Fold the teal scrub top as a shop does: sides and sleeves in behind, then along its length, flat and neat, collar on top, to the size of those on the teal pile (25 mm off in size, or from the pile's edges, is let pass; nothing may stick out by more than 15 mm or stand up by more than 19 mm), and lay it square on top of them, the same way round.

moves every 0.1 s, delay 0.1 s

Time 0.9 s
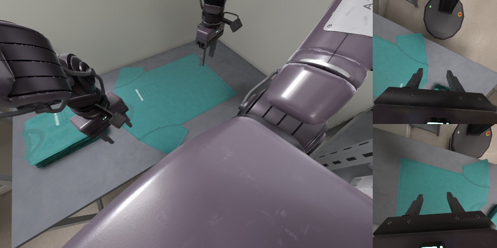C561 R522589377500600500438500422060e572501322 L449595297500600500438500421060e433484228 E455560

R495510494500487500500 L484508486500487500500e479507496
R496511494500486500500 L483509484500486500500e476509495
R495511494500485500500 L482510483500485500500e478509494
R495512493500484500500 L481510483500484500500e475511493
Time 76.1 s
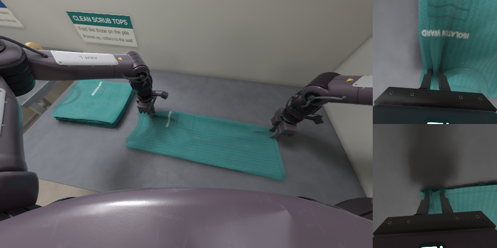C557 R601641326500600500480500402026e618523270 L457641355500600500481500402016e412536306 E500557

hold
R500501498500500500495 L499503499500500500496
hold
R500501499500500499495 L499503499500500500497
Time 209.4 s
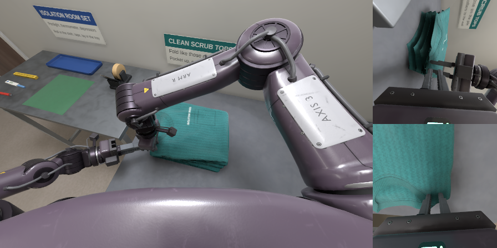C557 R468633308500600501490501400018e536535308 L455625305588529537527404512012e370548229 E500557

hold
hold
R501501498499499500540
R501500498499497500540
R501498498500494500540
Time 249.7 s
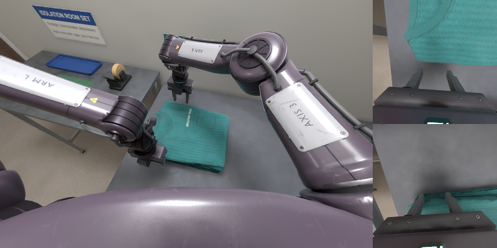C557 R494630370500600500596501474054e537539309 L469629291500600501597500477060e406523297 E500557

R508482495 L490477503e483488481
R508481494 L489479505500499500500e483491480
R509482493 L488481507
R510484492 L486483510
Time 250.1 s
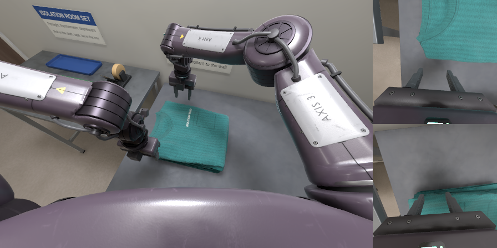C557 R497622369500600501596500473054e542533309 L464619293500600501597500478060e398518288 E500557

R511485492 L485484513
R511486490 L484485517
R512485489 L483485520500499501500
R513487488 L483487521
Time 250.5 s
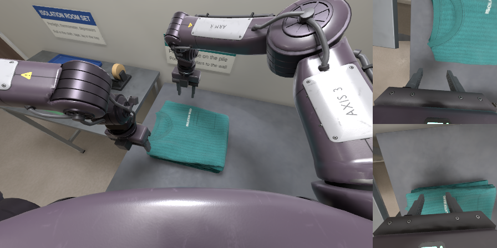C557 R501615365500600501596501473054e549527309 L457612299500600500597500478060e390518280 E500557

R513487487 L484489521
R512488486 L485490521500499500500
R512489487 L485491520e499498496
R512490488e509487495 L486492519
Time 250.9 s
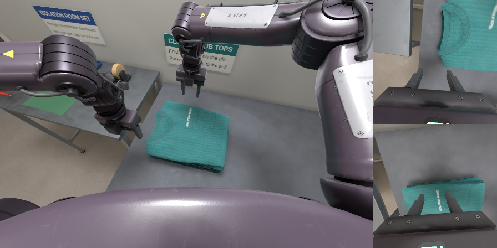C557 R506610360500600501596501473054e558523307 L450607309500600500598500479060e387519276 E500557

R511491489e507484493 L489493518
R510492489 L490495516
R510493489 L491495516
R509494491 L492496515
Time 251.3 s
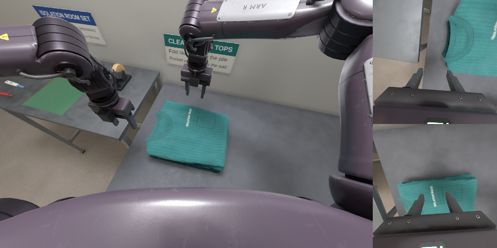C557 R511606356500600501596500473054e564517305 L444605318501600500598499479060e386518275 E500557

R508494492 L494497513
R507495493 L495498510
R506496494 L496498507
R504498495 L498498505
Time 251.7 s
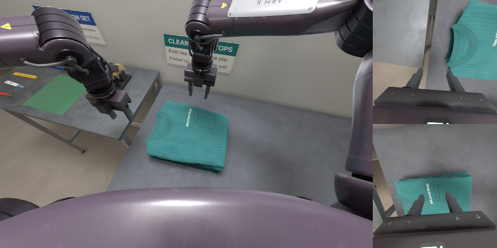C557 R514604353500600501596500473054e568515303 L441604324500600500598500480060e387518275 E500557

R502498496 L499499503
hold
R501499499
hold
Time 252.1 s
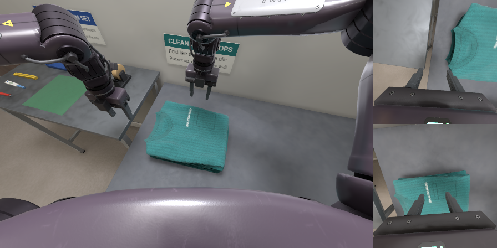C557 R514603351500600500596500473054e570515302 L440603326500600500598500480060e387518276 E500557

hold
R502496494500500499540 L501496498500499500540
R503492489500500499540 L501492497500499500540
R503487485500500500540e505489493 L500489495501500500540
R504485480500500501540e506484489 L499487493501500501540
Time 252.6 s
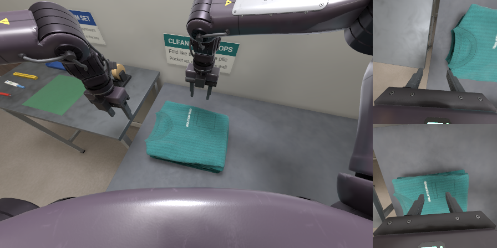C557 R515601349501600500596499473054e570513301 L440602325500600500598500480060e387517275 E500557

R504482476500500500540e509484488 L499484493500500501540e503489494
R505480475500500500539e511487488 L500483493500500500533e504485492
R504481477e509486487 L500484493e503489492
R504484479e505485486 L500487494e501494495
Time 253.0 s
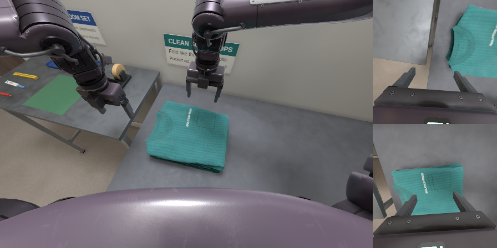C557 R516594340500600501596500473094e575506296 L439596323500600501598500480100e387514271 E500557

R503488483e504489490 L499489495e502494497
R502491488e503494494 L499492496e503494498
R502495493 L500496498e503496500
hold
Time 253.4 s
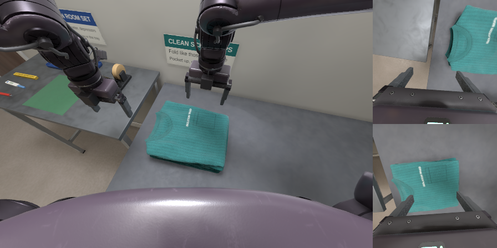C557 R517589333500600501596500473110e578501291 L438591321500600501598500480110e387511269 E500557

hold
L501499499
hold
hold
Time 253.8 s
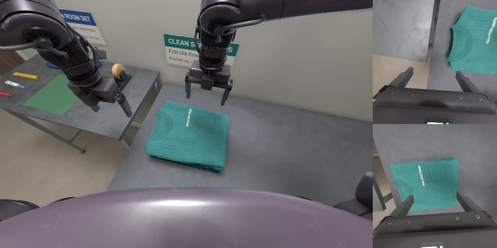C557 R517588333500600500596500473110e578501291 L438591321500600501598500480110e387511268 E500557

hold
hold
hold
hold
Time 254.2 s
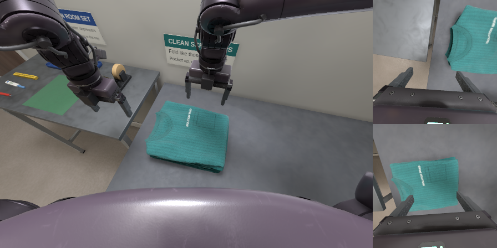C557 R517588333500600500596500473110e578501291 L438591321500600501598500480110e387511268 E500557

hold
hold
hold
hold
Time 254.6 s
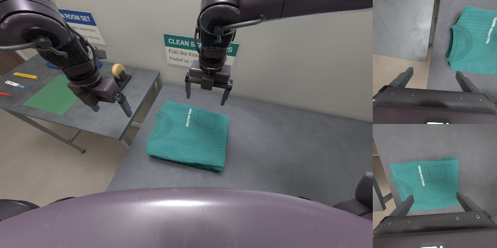C557 R517588333500600500596500473110e578501291 L438591321500600501598500480110e387511268 E500557

done
